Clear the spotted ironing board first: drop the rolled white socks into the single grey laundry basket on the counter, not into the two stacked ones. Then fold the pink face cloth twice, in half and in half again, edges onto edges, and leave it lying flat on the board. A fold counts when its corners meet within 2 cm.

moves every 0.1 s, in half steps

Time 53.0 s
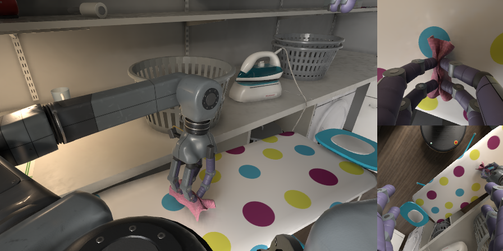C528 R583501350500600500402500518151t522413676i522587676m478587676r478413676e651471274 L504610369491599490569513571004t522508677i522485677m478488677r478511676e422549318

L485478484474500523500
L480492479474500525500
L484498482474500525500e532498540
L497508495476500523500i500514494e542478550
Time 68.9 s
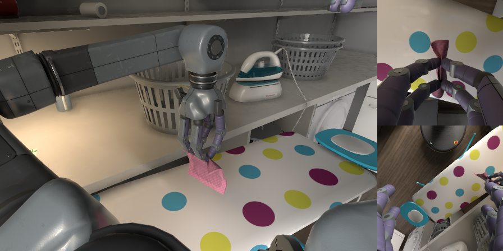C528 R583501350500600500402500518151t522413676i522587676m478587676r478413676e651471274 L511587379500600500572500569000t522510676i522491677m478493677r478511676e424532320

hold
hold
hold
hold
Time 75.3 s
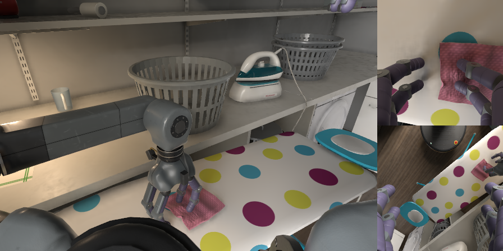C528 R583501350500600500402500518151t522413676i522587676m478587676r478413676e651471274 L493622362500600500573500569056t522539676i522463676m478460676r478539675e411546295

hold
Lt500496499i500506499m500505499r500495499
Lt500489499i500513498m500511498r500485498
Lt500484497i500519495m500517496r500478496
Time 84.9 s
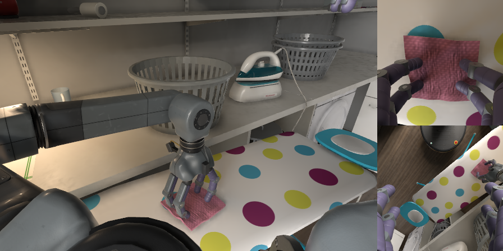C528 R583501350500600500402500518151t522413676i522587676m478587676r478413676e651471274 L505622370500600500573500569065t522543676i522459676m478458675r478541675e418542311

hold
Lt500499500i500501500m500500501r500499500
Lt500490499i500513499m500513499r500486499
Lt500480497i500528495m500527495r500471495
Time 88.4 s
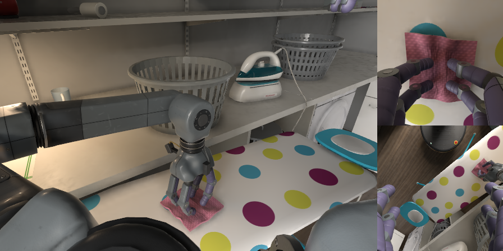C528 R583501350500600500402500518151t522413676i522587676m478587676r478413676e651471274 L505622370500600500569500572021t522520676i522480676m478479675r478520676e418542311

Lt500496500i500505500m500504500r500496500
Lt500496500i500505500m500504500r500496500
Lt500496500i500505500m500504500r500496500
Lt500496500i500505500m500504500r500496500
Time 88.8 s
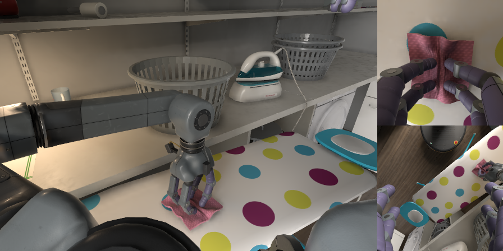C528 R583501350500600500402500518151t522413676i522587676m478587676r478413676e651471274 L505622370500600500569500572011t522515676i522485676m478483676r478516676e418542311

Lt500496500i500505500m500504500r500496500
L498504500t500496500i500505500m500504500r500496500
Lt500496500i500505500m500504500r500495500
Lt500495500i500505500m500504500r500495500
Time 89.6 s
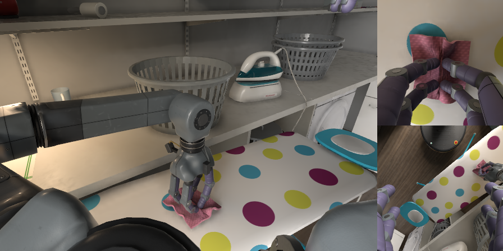C528 R583501350500600500402500518151t522413676i522587676m478587676r478413676e651471274 L505622370500600500569500572003t522512676i522490676m478489677r478509677e418542311

Lm500504499r500498499
Lt500496499i500507498m500507497r500494497
Lt500492497i500512495m500512494r500489494
Lr500488495
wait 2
Lt500494497i500510496m500511496r500490496
Lt500500498i500502497m500502497r500498497
Lt500509499i500491499m500491499r500510499
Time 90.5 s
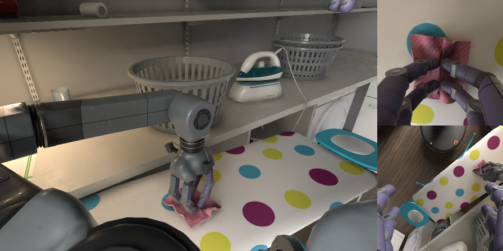C528 R583501350500600500402500518151t522413676i522587676m478587676r478413676e651471274 L505622370500600500569500572003t522512676i522490676m478489676r478510676e418542311

Lt500513500i500485500m500486499r500515500
Lt500513501i500484501m500485501r500516501
Lt500510501i500487501m500487501r500514501
Lt500507500i500491500m500491500r500510500
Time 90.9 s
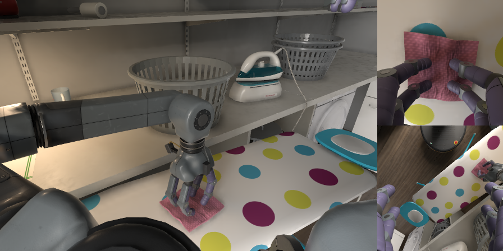C528 R583501350500600500402500518151t522413676i522587676m478587676r478413676e651471274 L505622370500600500569500572032t522526676i522475676m478475676r478525675e418542311

Li500494500m500494500r500507500
L498496500t500503500
L498476500t500492498i500510497m500511497r500489497
L492464492t500480494i500527491m500528491r500472491
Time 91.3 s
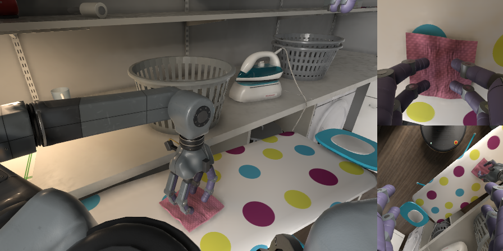C528 R583501350500600500402500518151t522413676i522587676m478587676r478413676e651471274 L505619370500600500569500572030t522524675i522476674m478476674r478524674e418542311

L477470474500498500500t500469488i500542481m500542481r500457481
L466482462t500504502i500494503m500494503r500506503
L466488462i500481508
L472494471
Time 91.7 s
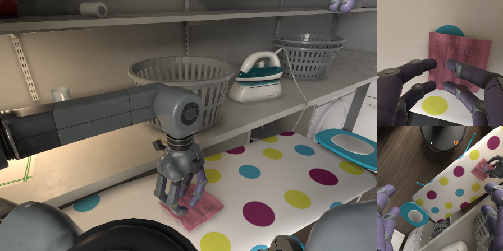C528 R583501350500600500402500518151t522413676i522587676m478587676r478413676e651471274 L499615363500600500569499573014t522518674i522485673m478484673r478516673e413544300

L487498487t500506502
hold
hold
hold
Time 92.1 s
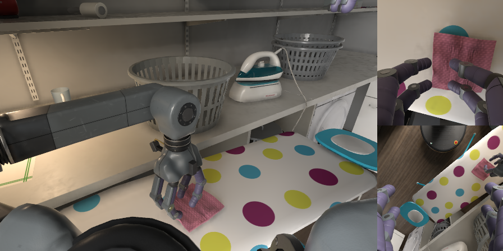C528 R584501350500600500402500518151t522413676i522587676m478587676r478413676e651471274 L497615361500600500569500573030t522524676i522476676m478476676r478524676e412545297

L510506512500504500500t500495500i500505500m500505500r500496500
L523510526500506500500
L531512534500506500500t500495500r500495500
L533514534500506500500t500495500i500505500m500505500r500495500
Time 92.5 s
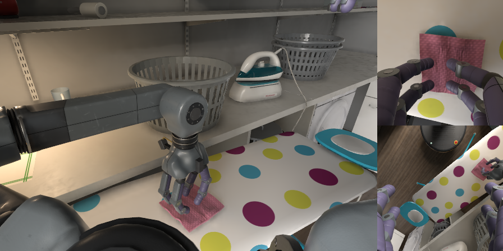C528 R583501350500600500402500518151t522413676i522587676m478587676r478413676e651471274 L502617367500600500572500570020t522519676i522480676m478481676r478520676e415543305

L525518524t500496500i500505500m500505500r500496500
L515520516t500499500i500501500m500501500r500499500
L507518508t500494498i500509497m500509497r500491497
L503518503t500499500i500501500m500501500r500498500
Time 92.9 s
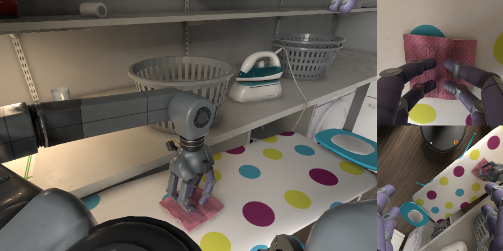C528 R583501350500600500402500518151t522413676i522587676m478587676r478413676e651471274 L505621370500600500572500569009t522514675i522486675m478486675r478515675e418542311

Lt500495499i500507498m500507498r500493498
Lt500493497i500511496m500511496r500490496
Lt500494498i500510497m500510497r500491497
Lt500497499i500505499m500505499r500496499
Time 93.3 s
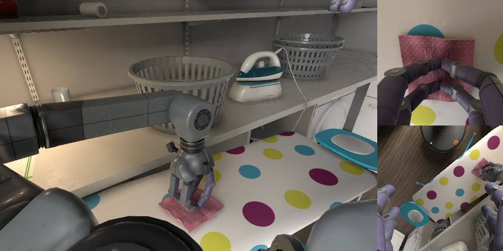C528 R583501350500600500402500518151t522413676i522587676m478587676r478413676e651471274 L505622370500600500572500569000t522510674i522493673m478493674r478509673e418543311

Lt500500501i500499501m500500501r500500501
Lt500499500i500500501m500501500r500499500
L500500500t500496499i500505498m500505498r500495498
Lt500495498m500507497r500493497
Li500506497
Lr500494498
Lt500496499
hold
Li500505498
L500496500t500503500i500498500m500499500r500501500
L500490500t500514501i500485502m500485502r500514502
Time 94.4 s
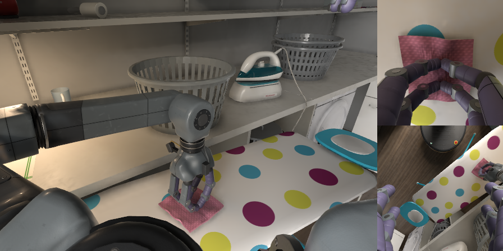C528 R583501350500600500402500518151t522413676i522587676m478587676r478413676e651471274 L505622370500600500572500569000t522509674i522493673m478493674r478508674e418543311

L500486500t500522501i500477502m500477502r500522502
L500488498t500519501i500478502m500478502r500521502
L500492498
hold
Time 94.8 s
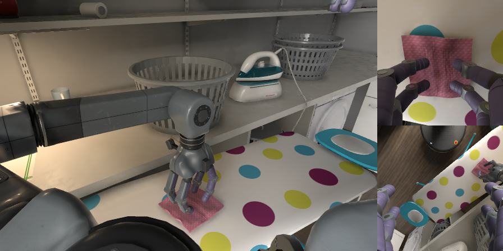C528 R583501350500600500402500518151t522413676i522587676m478587676r478413676e651471274 L505619370500600500572500569038t522529676i522472675m478472676r478528676e418542311

hold
Lt500501500
hold
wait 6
L498504498500496500500
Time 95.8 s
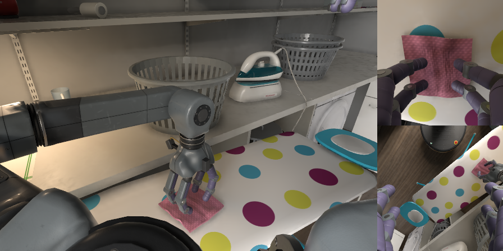C528 R583501350500600500402500518151t522413676i522587676m478587676r478413676e651471274 L505619370500600500572500569044t522532676i522469676m478469676r478531676e418542311

L497510497500492500500
L498512498500494500500e502496500
L500512500500496500500e502494502
L500506500
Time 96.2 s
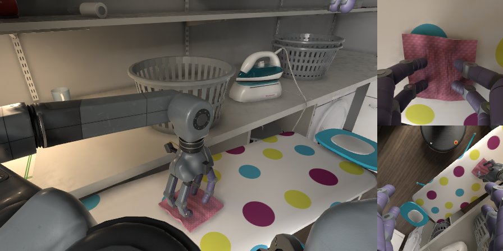C528 R583501350500600500402500518151t522413676i522587676m478587676r478413676e651471274 L505622370500600500569500573044t522532676i522469676m478469676r478531676e418542311

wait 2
L500502500t500497500i500503500m500503500r500497500
Lt500495499i500508498m500509498r500491498
Lt500483495i500524492m500525492r500475492
Lt500473490i500538484m500538483r500462483
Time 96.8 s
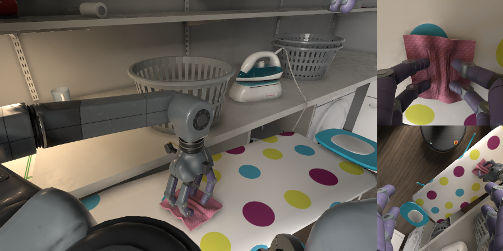C528 R583501350500600500402500518151t522413676i522587676m478587676r478413676e651471274 L505622370500600500569500572029t522526674i522477673m478478674r478523674e418542311

Lt500479493i500529489m500529488r500471488
Lt500491499i500511498m500511498r500489498
Lt500519507i500472510m500477508r500522508
Lt500523507i500467510m500473508r500526508
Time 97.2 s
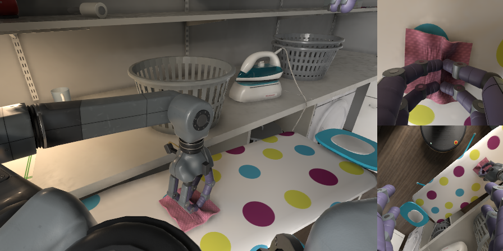C528 R583501350500600500402500518151t522413676i522587676m478587676r478413676e651471274 L505622370500600500569500572000t522513672i522493670m478490671r478510671e418542311

Lt500521505i500470508m500472506r500527506
Lt500507501i500490502m500489502r500511502
Li500498500m500496500r500505500
L500500500m500499500r500501500
Lt500499500i500501500m500500499
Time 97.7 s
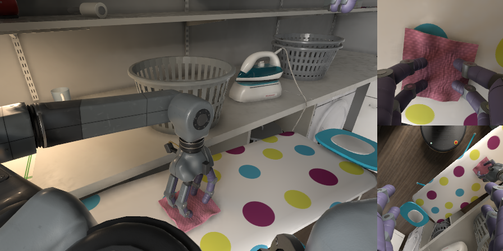C528 R583501350500600500402500518151t522413676i522587676m478587676r478413676e651471274 L505622370500600500569500572044t522531677i522469677m478468677r478532677e418542311

Lt500498500m500501500r500499500
Lt500497500i500502500m500502500
Lt500498499i500502499m500503500r500498499
Li500502499r500497499
Li500502499m500503499
Lr500498500
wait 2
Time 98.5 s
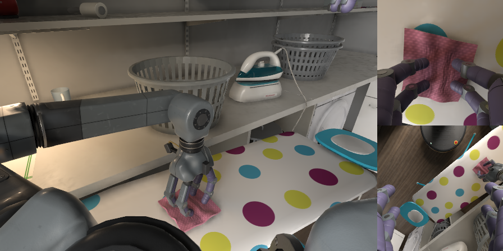C528 R583501350500600500402500518151t522413676i522587676m478587676r478413676e651471274 L505622370500600500569500572038t522529676i522471676m478472675r478529676e418542311

L500486500500494500500r500499500
L500474500500488500500
L498478500500478500500
L498488500500470500500
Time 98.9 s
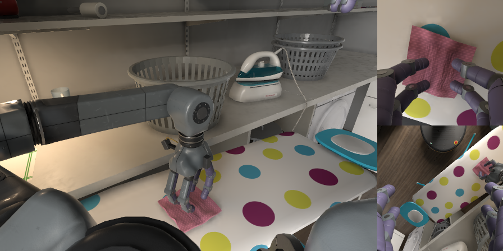C528 R583501350500600500402500518151t522413676i522587676m478587676r478413676e651471274 L505618370500600500559500581038t522529676i522471676m478472675r478528676e418541310

L498492500500466500500
L498494500500464500500
L498494498500464500500
L498494498500464500500
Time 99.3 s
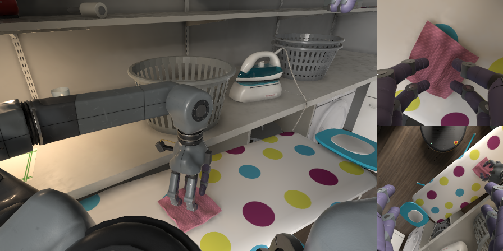C528 R583501350500600500402500518151t522413676i522587676m478587676r478413676e651471274 L504616370500600500538500592038t522529676i522471676m478472675r478528676e417542309

L498496500500464500500
L500496500500466500500
L500496500500466500500
L498496500500466500500
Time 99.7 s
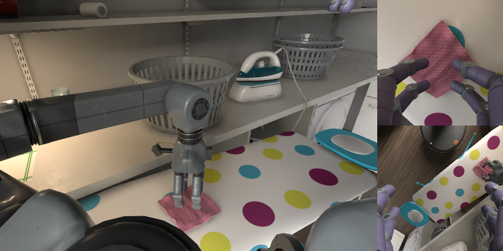C528 R583501350500600500402500518151t522413676i522587676m478587676r478413676e651471274 L504615369500600500512500599038t522529676i522471676m478472675r478528676e417542309

L498496500500464500500
L498494500500464500500
L498494500500466500500
L498496500500466500500
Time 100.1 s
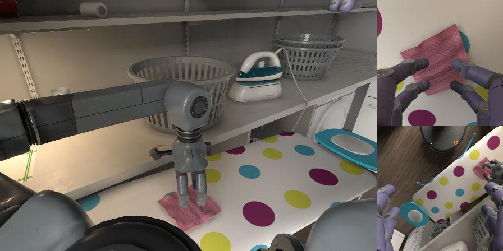C528 R583501350500600500402500518151t522413676i522587676m478587676r478413676e651471274 L503614369500600500481500598038t522529676i522471676m478472675r478528676e417542308

L498496500500466500500e500494498
L498496500500464500500
L498496500500464500500
L498496498498466500500
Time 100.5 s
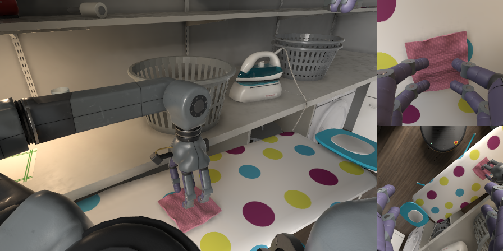C528 R583501350500600500402500518151t522413676i522587676m478587676r478413676e651471274 L503614369500600500458500591038t522529676i522471676m478472675r478528676e416541308

L498496500500470500500
L498496500500474500500
L500498500500484500500
hold
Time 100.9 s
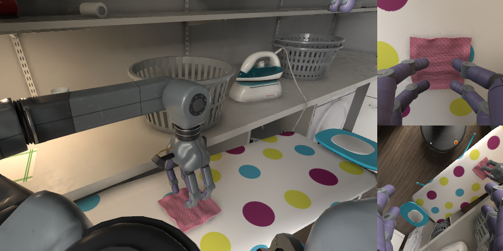C528 R583501350500600500402500518151t522413676i522587676m478587676r478413676e651471274 L503613369500600500442500581038t522529676i522471676m478472675r478528676e416542308

hold
hold
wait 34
L500508498t500496500i500504500m500504500r500495500
L500518498
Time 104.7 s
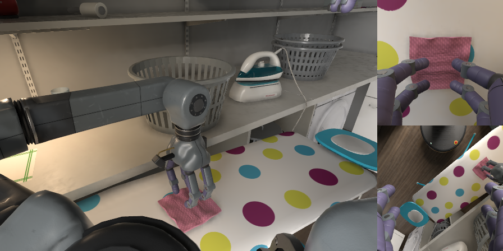C528 R583501350500600500402500518151t522413676i522587676m478587676r478413676e651471274 L503614369500600500442500581037t522528676i522472676m478473675r478528676e416542308

L502522500t500496500i500504500r500495500
L502522500500502500500t500496500i500504500m500504500r500496500
L502522498t500498499i500503499m500503499r500496499
L502520498500502500500t500488496i500517494m500517494r500482494
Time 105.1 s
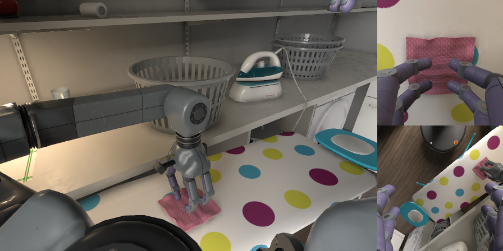C528 R583501350500600500402500518151t522413676i522587676m478587676r478413676e651471274 L503619369500600500443500582027t522523675i522477675m478477675r478522676e417542308

L500512500t500498499i500503499m500503499r500496499
Lt500490497i500514495m500514495r500486495
Lt500505502i500494503m500493503r500508503
Lt500504502i500494503m500494503r500508503
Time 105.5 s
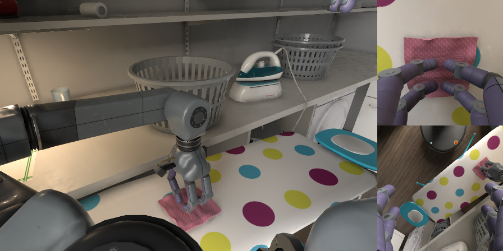C528 R583501350500600500402500518151t522413676i522587676m478587676r478413676e651471274 L503620369500600500443500582008t522515673i522488672m478488672r478511672e417543309

Lt500508503i500489504m500489504r500513504
hold
hold
Lr500501500
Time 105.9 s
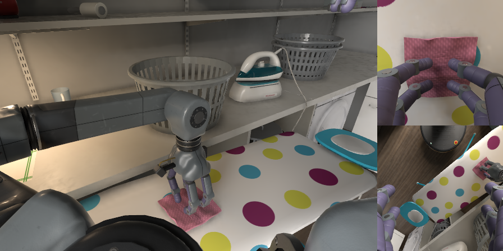C528 R583501350500600500402500518151t522413676i522587676m478587676r478413676e651471274 L503620369500600500443500582026t522523676i522477676m478478676r478523676e417543309

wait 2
L500504500
L500508500
L500510498
L500508498
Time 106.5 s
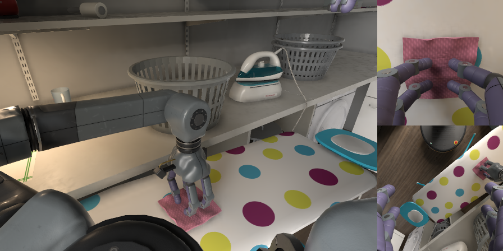C528 R583501350500600500402500518151t522413676i522587676m478587676r478413676e651471274 L503621369500600500443500582027t522523676i522477676m478478676r478523676e417543309

L500506500
hold
hold
hold
Lt500496500i500503500m500503500r500496500
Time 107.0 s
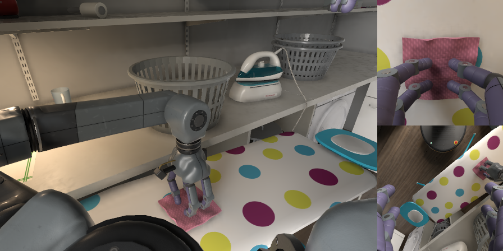C528 R583501350500600500402500518151t522413676i522587676m478587676r478413676e651471274 L503622369500600500443500582026t522523676i522477676m478478676r478523676e417543309

Lt500495500i500504500m500504500r500495500
hold
Lt500495500i500504500m500504500r500495500
Lt500495500i500504500m500504500r500495500
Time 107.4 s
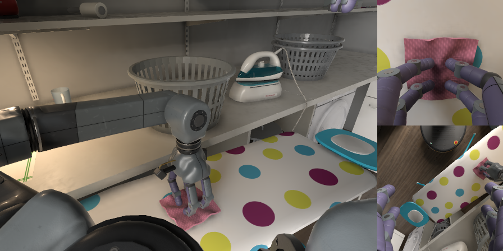C528 R584501350500600500402500518151t522413676i522587676m478587676r478413676e651471274 L503622369500600500443500582016t522517676i522481676m478482676r478517676e417543309

Lt500495500i500504500m500504500
Lt500495500i500504500m500504500r500495500
Lt500495500i500504500m500504500r500495500
Lt500495500i500504500m500504500
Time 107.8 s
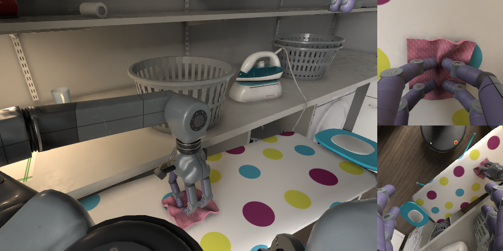C528 R583501350500600500402500518151t522413676i522587676m478587676r478413676e651471274 L503622369500600500443500582006t522511676i522486675m478486676r478513676e417543309

Lt500495500i500504500m500504500r500495500
Lt500495500i500504500m500504500r500495500
Lt500494500i500504500m500504500r500495500
Lt500494499i500505500m500505500r500494499
Lt500499499i500501500m500506500r500493499
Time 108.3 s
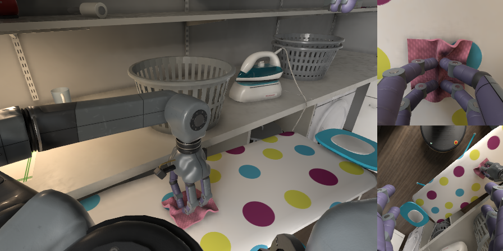C528 R583501350500600500402500518151t522413676i522587676m478587676r478413676e651471274 L503622369500600500443500582003t522508677i522486677m478488677r478510677e417543309

Li500501499m500507499r500492499
Lt500494498i500506498m500505498r500494498
Lt500492497i500507497m500507496r500492496
hold
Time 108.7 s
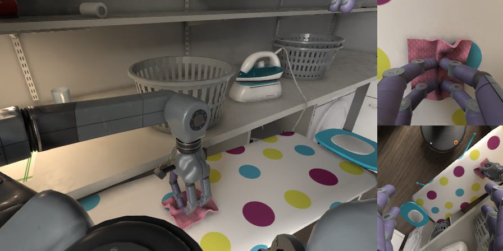C528 R583501350500600500402500518151t522413676i522587676m478587676r478413676e651471274 L503622369500600501443500582002t522507677i522486676m478488677r478509677e417543309

Lm500507497
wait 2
L500500498i500508498
L500496498
L500494498
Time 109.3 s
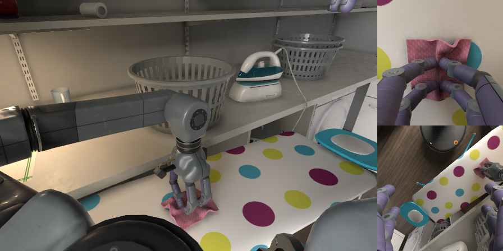C528 R583501350500600500402500518151t522413676i522587676m478587676r478413676e651471274 L503621369500600500443500582002t522507677i522486677m478488677r478509677e417543309

L500492500
hold
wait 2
Lt500496498i500505498m500504498r500496497
Lt500508499i500495499m500494499r500507499
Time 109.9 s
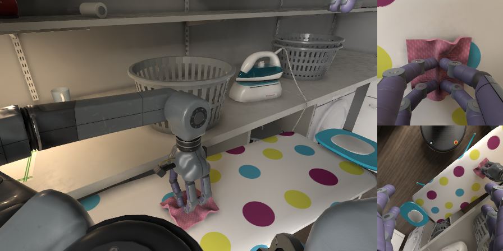C528 R583501350500600500402500518151t522413676i522587676m478587676r478413676e651471274 L503620369500600500443500582002t522507677i522486677m478488677r478509677e417543309

Lt500521499i500484499m500482499r500520499
Lt500525499i500480500m500478500r500523500
Lr500519500
hold
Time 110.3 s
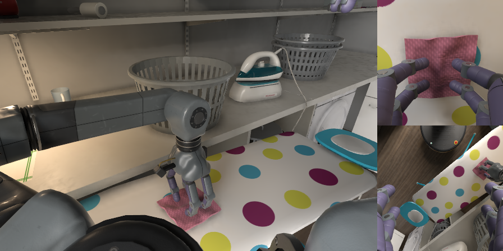C528 R583501350500600500402500518151t522413676i522587676m478587676r478413676e651471274 L503620369500600500443500582043t522531676i522469676m478469676r478530676e417543309

Lm500497500
hold
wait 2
L500504498500498500500
L500508498500496500500
